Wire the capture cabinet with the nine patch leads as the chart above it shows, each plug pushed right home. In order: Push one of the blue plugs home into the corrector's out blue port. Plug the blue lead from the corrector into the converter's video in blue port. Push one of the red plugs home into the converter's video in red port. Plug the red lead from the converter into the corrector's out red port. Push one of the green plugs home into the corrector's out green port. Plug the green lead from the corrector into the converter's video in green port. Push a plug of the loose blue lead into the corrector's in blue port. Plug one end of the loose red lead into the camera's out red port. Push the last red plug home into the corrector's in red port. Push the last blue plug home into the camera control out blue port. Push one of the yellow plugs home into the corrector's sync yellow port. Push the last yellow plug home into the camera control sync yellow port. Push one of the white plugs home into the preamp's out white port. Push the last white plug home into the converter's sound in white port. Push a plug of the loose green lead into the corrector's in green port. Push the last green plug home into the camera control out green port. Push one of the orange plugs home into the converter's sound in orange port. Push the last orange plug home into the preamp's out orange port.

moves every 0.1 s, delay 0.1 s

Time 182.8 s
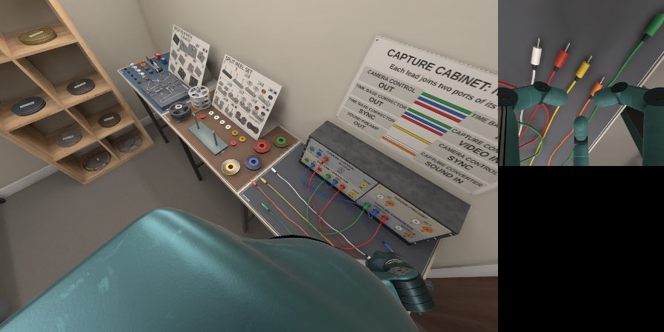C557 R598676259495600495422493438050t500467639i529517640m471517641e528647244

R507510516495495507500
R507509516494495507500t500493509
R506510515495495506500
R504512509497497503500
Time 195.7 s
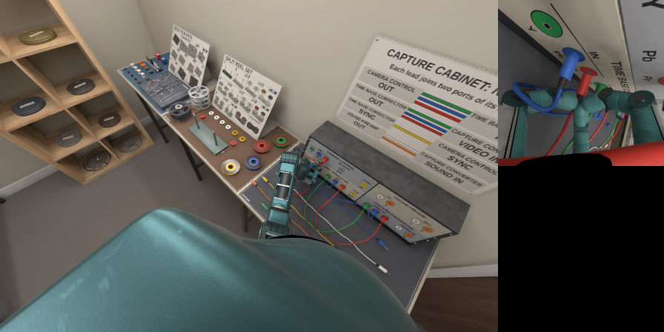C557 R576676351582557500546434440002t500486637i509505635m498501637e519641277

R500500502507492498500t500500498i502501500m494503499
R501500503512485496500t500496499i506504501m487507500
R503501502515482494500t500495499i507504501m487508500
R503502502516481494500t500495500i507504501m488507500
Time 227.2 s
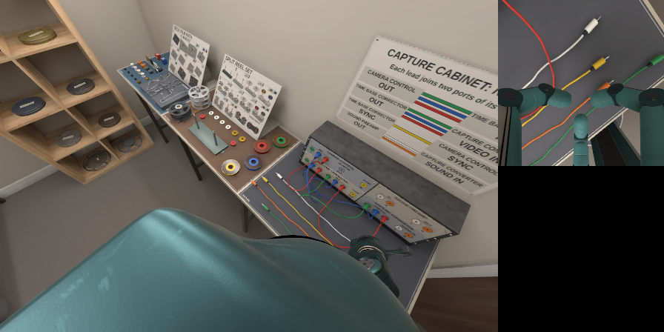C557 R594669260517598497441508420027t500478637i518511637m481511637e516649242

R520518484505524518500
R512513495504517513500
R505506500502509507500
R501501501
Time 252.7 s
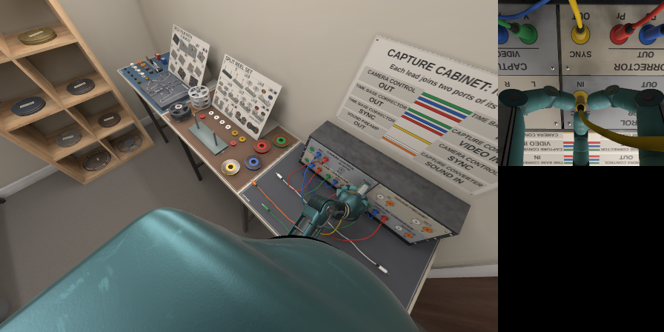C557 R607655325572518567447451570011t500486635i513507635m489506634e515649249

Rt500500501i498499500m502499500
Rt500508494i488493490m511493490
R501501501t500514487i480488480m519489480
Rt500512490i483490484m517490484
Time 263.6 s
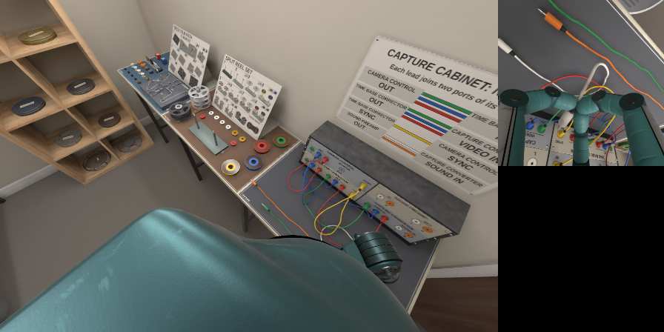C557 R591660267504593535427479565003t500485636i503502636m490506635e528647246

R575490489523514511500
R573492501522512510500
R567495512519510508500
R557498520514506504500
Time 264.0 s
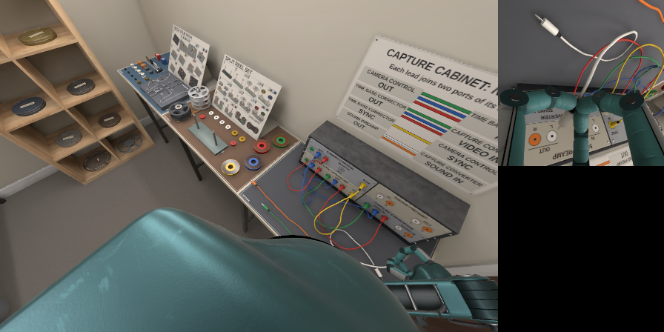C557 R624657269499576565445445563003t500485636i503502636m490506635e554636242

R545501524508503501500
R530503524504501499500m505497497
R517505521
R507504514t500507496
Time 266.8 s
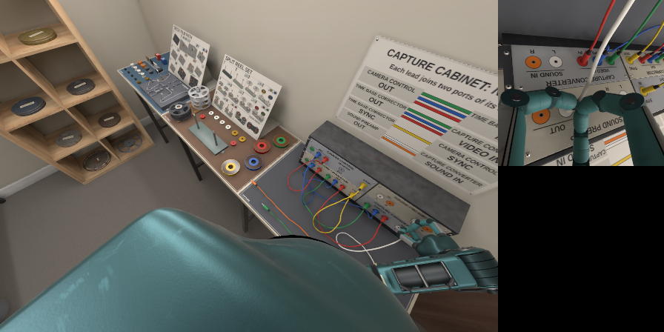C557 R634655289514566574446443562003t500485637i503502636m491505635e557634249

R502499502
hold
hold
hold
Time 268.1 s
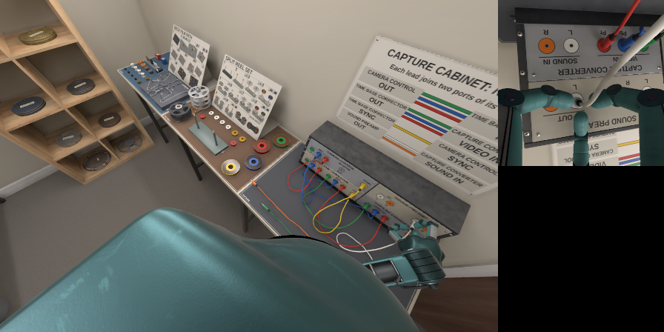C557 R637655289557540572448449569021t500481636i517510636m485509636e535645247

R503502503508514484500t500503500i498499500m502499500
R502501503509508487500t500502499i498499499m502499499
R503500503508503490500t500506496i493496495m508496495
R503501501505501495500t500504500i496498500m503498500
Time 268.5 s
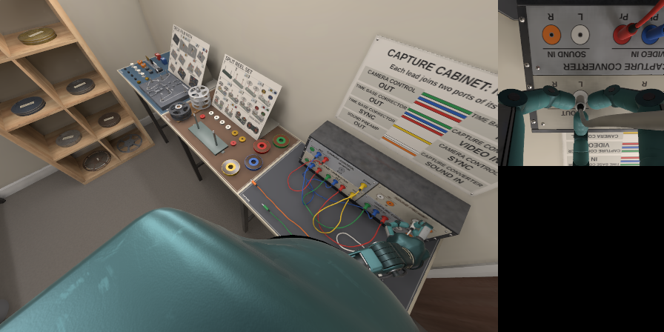C557 R639655290572518567447451570012t500485634i513507634m489507634e526647247

Rm503498501
Rt500498502i501501502m499501502
Rt500505496i491495493m509495493
Rt500512489i482490483m518490483
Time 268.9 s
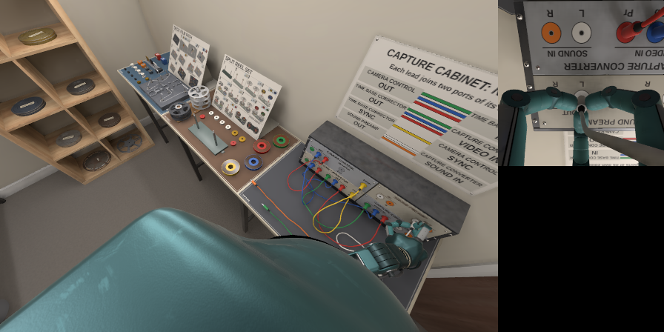C557 R639655290572517567447450569009t500487635i511507635m490506635e526647246

R501500501t500517486i478487478m521488478
Rt500512491i483490485m518490484
R500502500t500511492i484491486m517490485
R501502501t500512491i481489484m519489482
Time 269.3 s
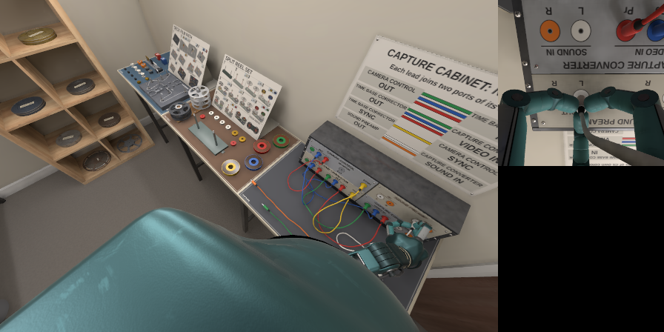C557 R640655291572517567447450569008t500488634i511507634m490506634e526647247

R502502502t500514489i480488481m521488479
R504502503
R506502505m521488480
R508502507
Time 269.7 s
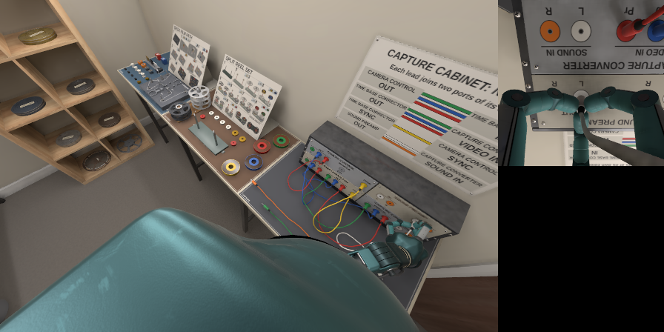C557 R641655291572517567447451569008t500488634i511507634m490506634e527647247

R509503508
R510503509
R509503508
hold
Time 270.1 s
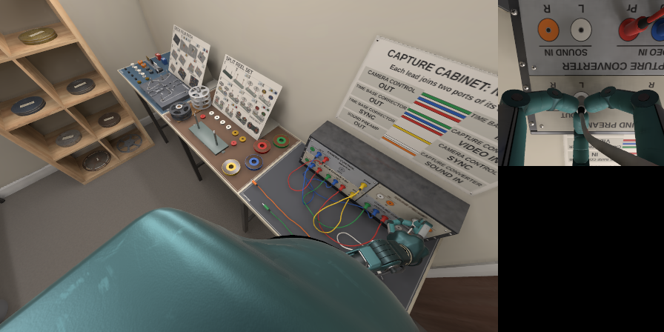C557 R642655293572517567447450569008t500488633i511507634m490506633e530647249

R509503508
hold
hold
R506503505
R503503502t500511492i484491487m516491487
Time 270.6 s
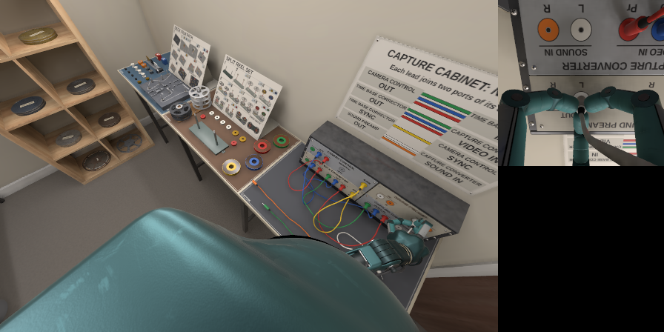C557 R642655293572517567447450569008t500488633i511507634m490506633e529647248

R502502501t500504497i494496496m506496496
R501502501t500499500i499500500m501500500
R501501501t500498500i501500500m499500500
R501501500t500498500i502501500m498501500
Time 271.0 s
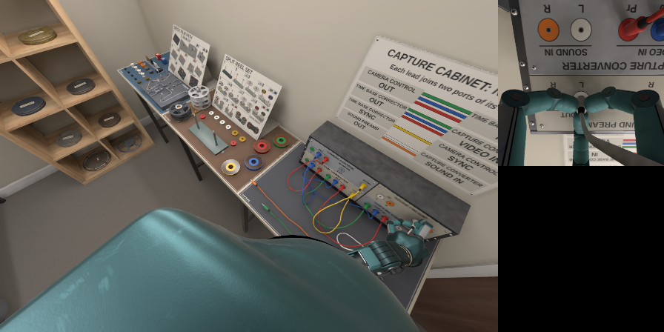C557 R641655292572517567448450569010t500486634i512507634m489506634e527647247

R500500500t500498500i502501500m498501500
R498500498t500495500i504502500m495503500
R492500493498500501500t500495501i505503501m494503501
R486499488497500503500t500495502i504502502m495503502
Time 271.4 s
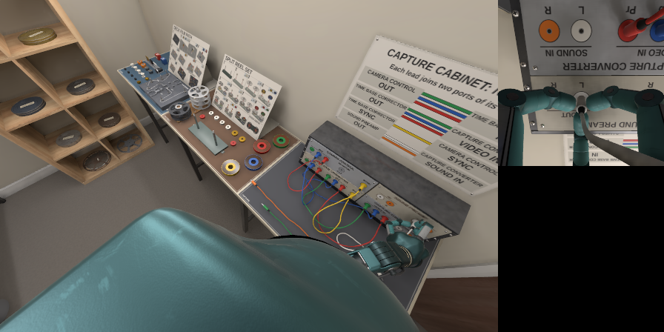C557 R639655290572519567448451570019t500482634i515509634m485508634e525647246

R481496483495500505500t500497502
R479493478494500506500m498501502
R485486475496503502500t500499501i501501501
R492479473502506497500
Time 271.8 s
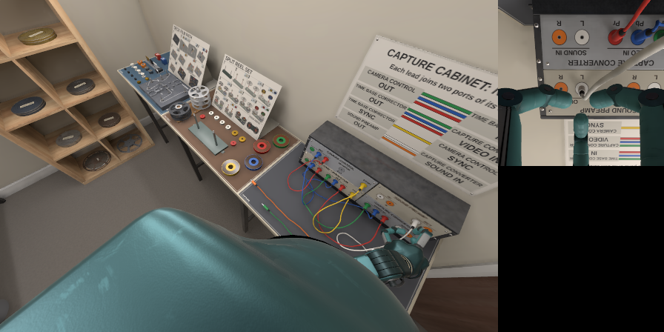C557 R631651280573527563453453575025t500479636i518510636m482510636e520648244

R496478473515512498500
R497481474528517502500
R497486477536519505500
R497490481539520507500
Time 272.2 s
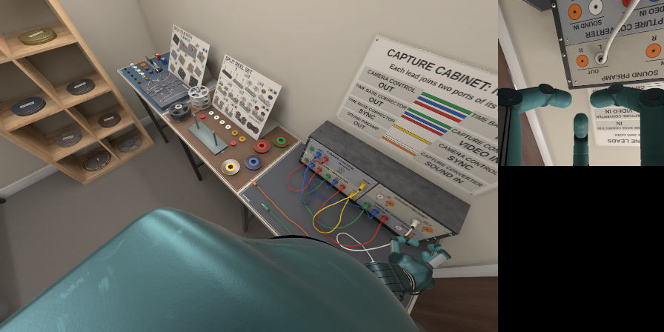C557 R630643270585508552469427562026t500479636i518511636m482510636e514649243

R498495483540520508500
R498497485540520509500
R498499487540521510500
R498501489540521511500
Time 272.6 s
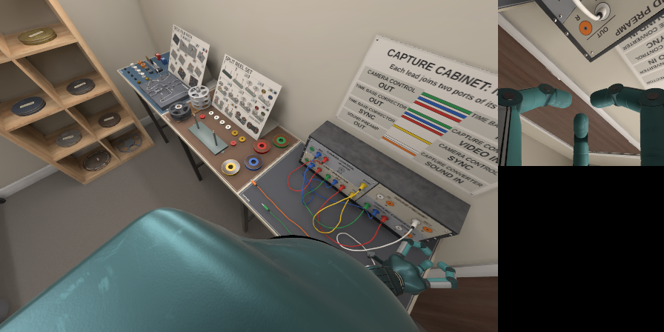C557 R629641261598497520496400507026t500479636i518511636m482510636e511649242

R499504490540520511500
R499506491539521512500
R499507492538521513500
R499509494538521513500
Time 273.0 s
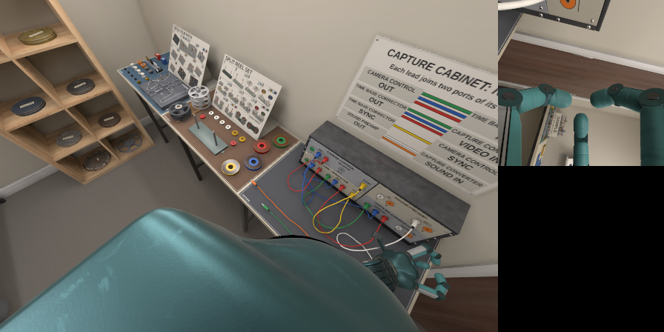C557 R629644257599512491506414450026t500479636i518511636m482510636e513649242

R500511495537522514500
R500512496535522516500
R500513498534522517500
R500514499533522517500
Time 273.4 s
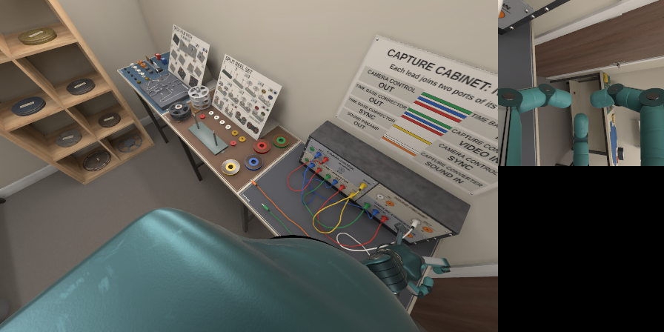C557 R628650255588540475500447415026t500479636i518511636m482510636e520648244

R500515500531522518500
R499516501530522519500
R499517503528523521500
R500517504526523522500
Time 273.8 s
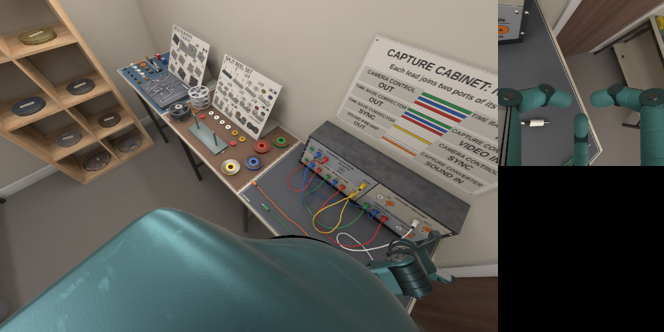C557 R627659256559577476475489404026t500479636i518511636m482510636e531646245

R500518505524522524500
R500518505522521525500
R500517506519520525500
R500516506516519524500
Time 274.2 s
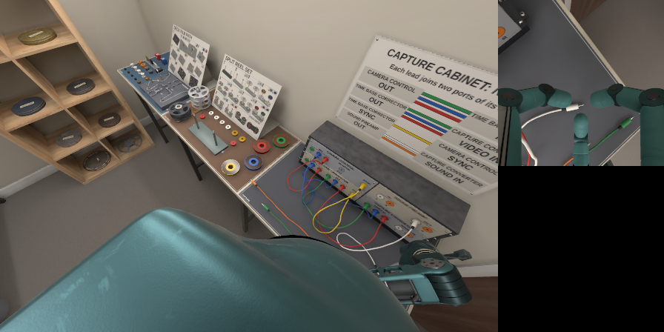C557 R626666259525596489450503413026t500479636i518511636m482510636e545641245

R500513506512515521500
R500509504508511516500
R499504503504506508500
R499501501501502502500
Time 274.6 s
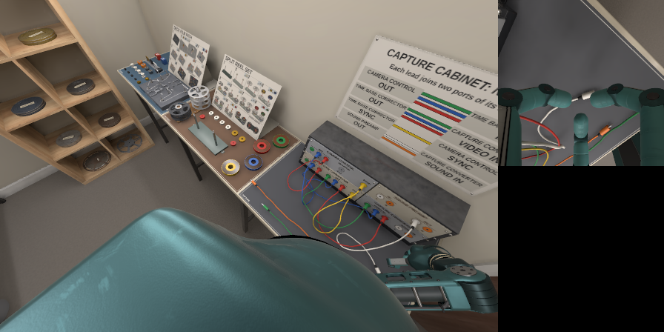C557 R625670261500600500435500424026t500479636i518511636m482510636e553637244

hold
hold
R495507501500506500500t500497500i502501500m497502500
R490515501500513500500t500496500i503502500m496502500
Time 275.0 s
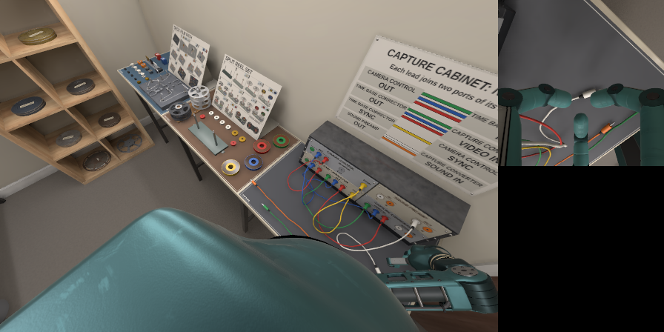C557 R625672261500600500433500426026t500478636i519511636m482511636e551638244

R487518502500516500500
R486517502500517499500
R486517501500517499500
R487517501500516500500
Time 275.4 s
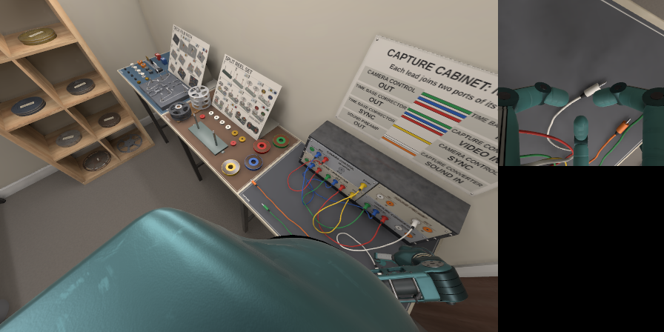C557 R619679262500600500416500445033t500475636i521512636m478512636e542642245

R487517501500516500500
R488517502500515500500
R493517501500510500500
R498516500
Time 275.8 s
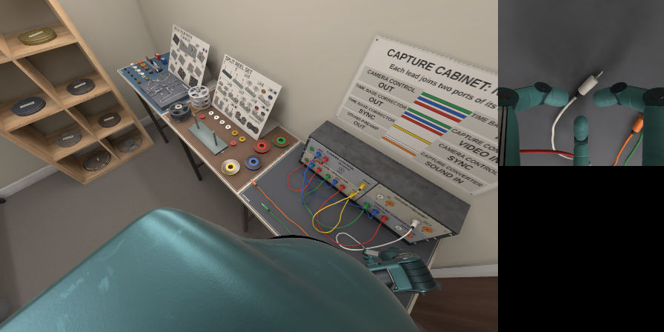C557 R614688262500600500407500464033t500475636i521512636m478513636e535645246

R499513500
R500509500
R500505500
hold
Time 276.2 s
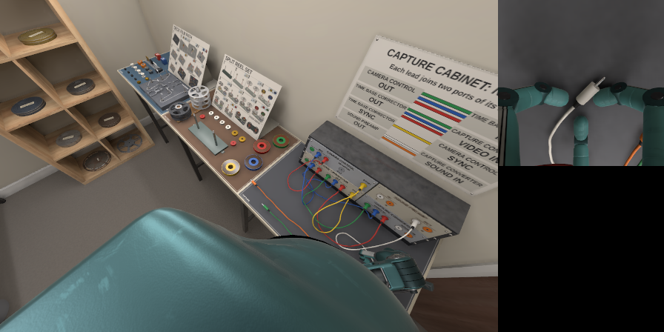C557 R614691262500600500407500464033t500475636i521512636m478513636e534645246

hold
Rt500504500i498499500m502499500
Rt500506500i496498500m504498500
hold
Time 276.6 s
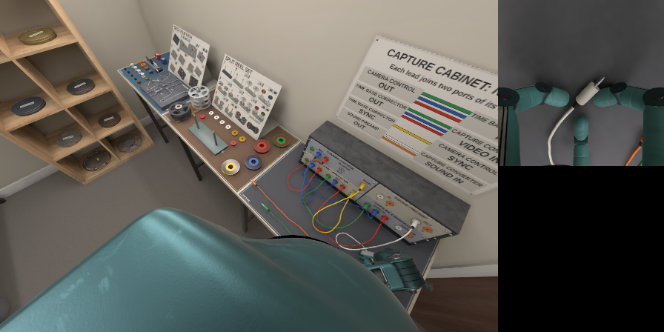C557 R614691262500600500407500464028t500479636i519511636m480511636e534645246

Rt500504500i496498500m504498500
Rt500503500i496498500m504498500
Rt500503500i496498500m504498500
Rt500503500i496498500m504498500
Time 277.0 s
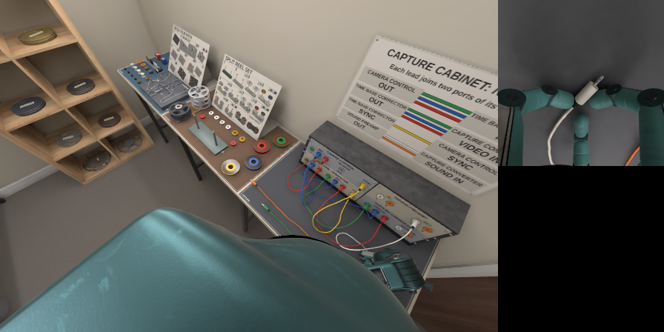C557 R614691262500600500407500464020t500482636i516509636m484509636e534645246

Rt500503500i496498500m504498500
Rt500499500i496498500m504498500
Ri496498500m504498500
Ri500500501m504498500
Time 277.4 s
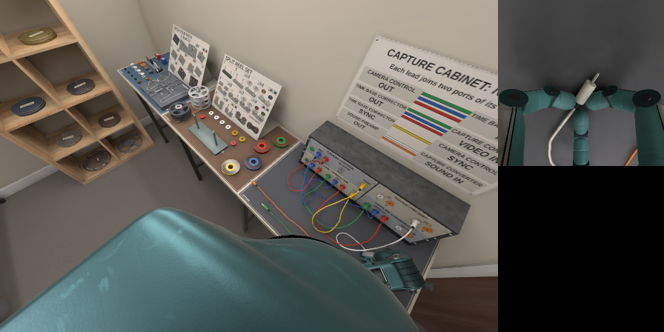C557 R614691262500600500407500464014t500483636i512507636m488507636e534645246

Ri501501500m504498500
Rm504498500
Rm504498500
Rm504498500
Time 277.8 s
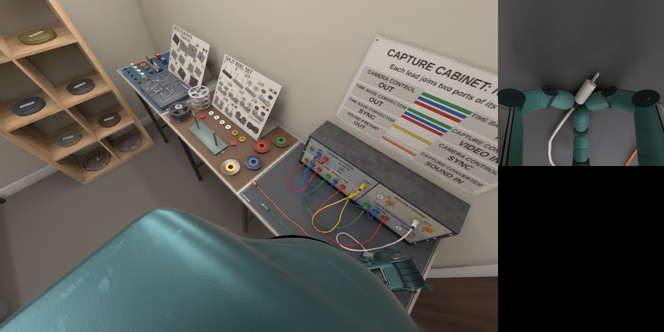C557 R614691262500600500407500464011t500482636i513508636m493504636e534645246

Rt500501500m501500500
Rt500503499i496498498m502499498
Rt500506497i493496496m505497495
Rt500506497i492495495m506496495
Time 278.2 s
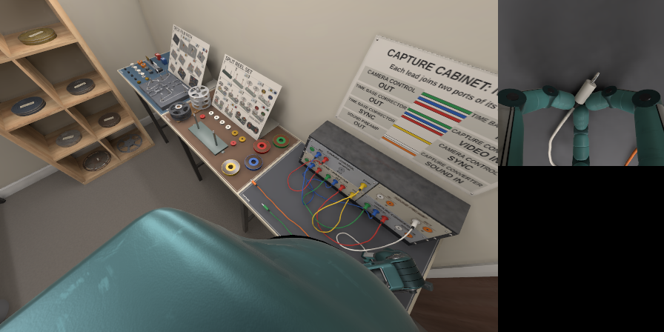C557 R614691262500600500407500464007t500484636i511506635m495503635e534645246

Rt500506497
Rm506497496
Ri494497497
Rt500506497
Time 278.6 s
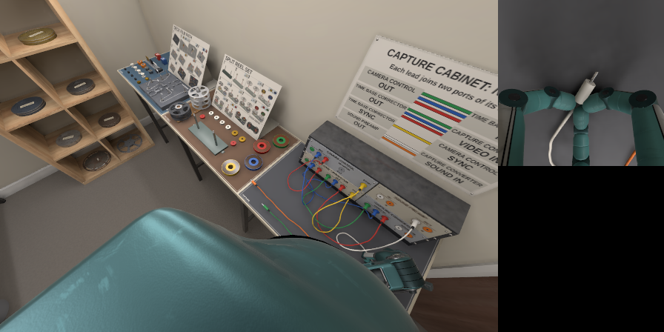C557 R614691262500600500407500464004t500485636i510506635m496503635e534645246

hold
hold
R500496500
R500491501
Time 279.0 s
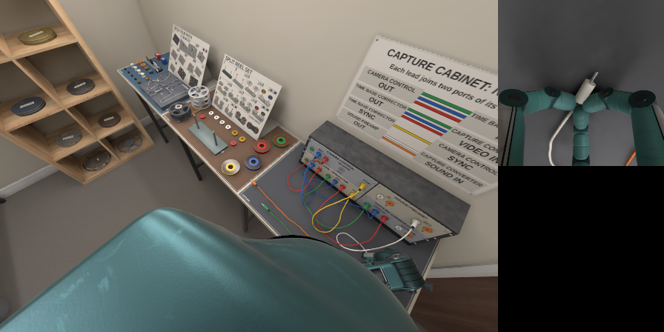C557 R614690262500600500407500464004t500485636i510505635m496503635e534645246

R501484501
R502479501499498500500
R503478502493488498500
R504480504487476496500
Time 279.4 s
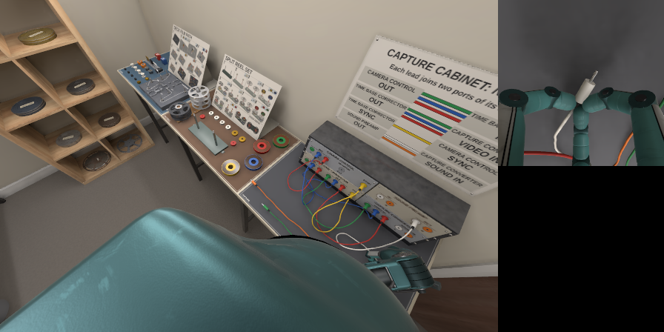C557 R615682263502600496410500457004t500485636i509505635m496503635e536645247

R505482506483467494500
R507484507481462493500
R508488508480461493500
R509491508479460493500
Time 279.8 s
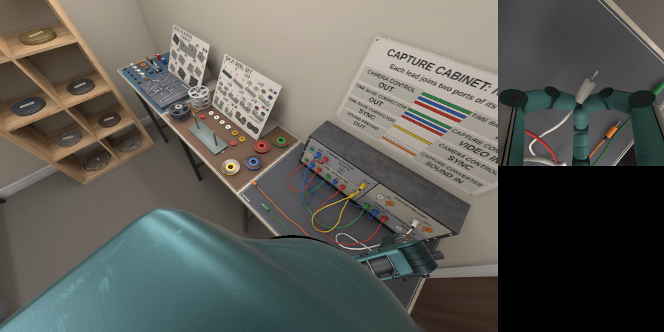C557 R618675265520594474444489418004t500485636i510505635m496503635e538644249

R510494509479460493500
R511496509479460493500
R511498509479460493500
R512501510480460493500
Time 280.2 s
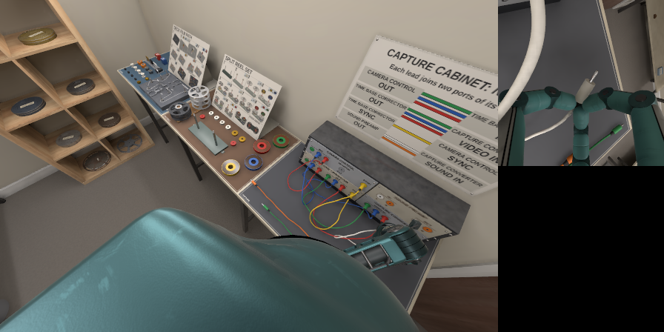C557 R624673269552579467503460409004t500485636i509505635m496503635e537644251

R513504510480460493500
R514506511480461493500
R515509513482465493500
R516512513485471494500
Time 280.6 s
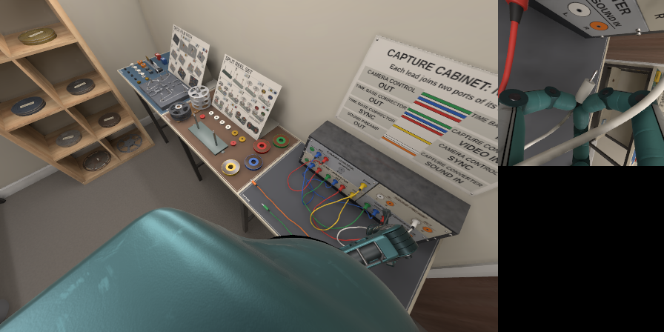C557 R631676274574565482541435436004t500485636i509505635m496503635e536644252

R516512513491483497500
R514511512497494499500
R509507508
R503503503500500500500
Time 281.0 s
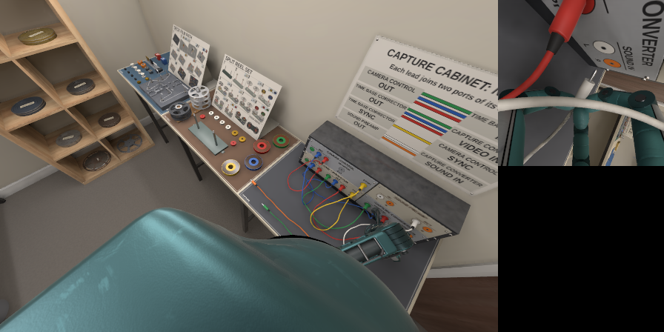C557 R636680278577562486546431444004t500485636i509505635m496502635e539643253

hold
hold
hold
hold
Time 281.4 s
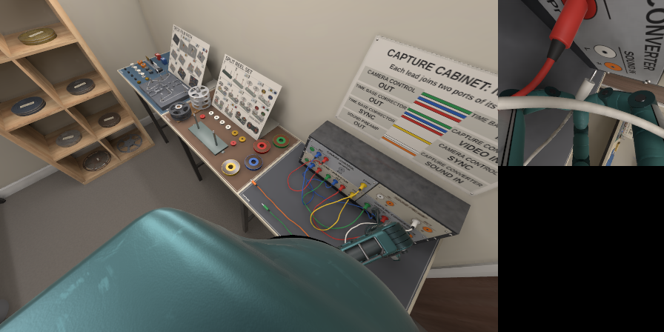C557 R636680279577562486546431444004t500485636i509505635m496502635e539643254

R503500504500499500500
R506500507500498500500
R508500508
R507500507
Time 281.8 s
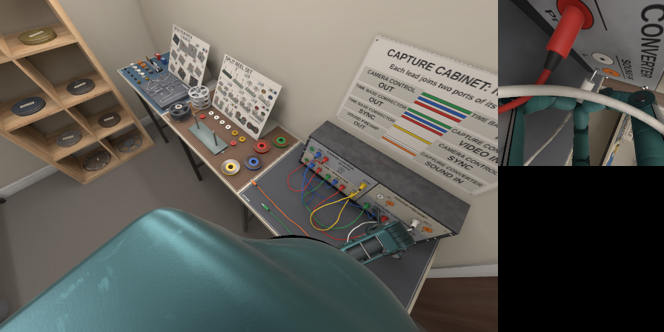C557 R639680281577562488547431445004t500485636i509505635m496502635e541642255

R506500505
R505499504
R503499504
R502498504500500499500
